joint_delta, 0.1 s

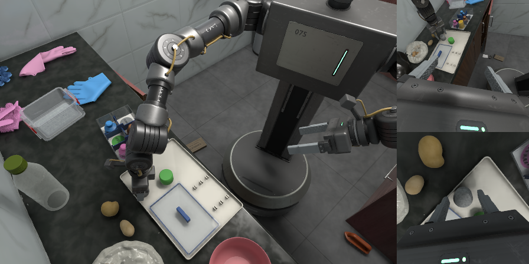R joints 97 16 -126 51 -66 16 -2, 694 -318 48, 11 -13 -99, -76 -65 0, 66. L joints 83 42 -55 135 -64 1 -99, 434 61 283, 18 -78 -59, -92 7 -38, 110. Torso joints 691. Camera 896 26 848, -50 -30 -81, -51 86 0

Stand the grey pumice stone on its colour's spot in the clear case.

R496500500497503499499500
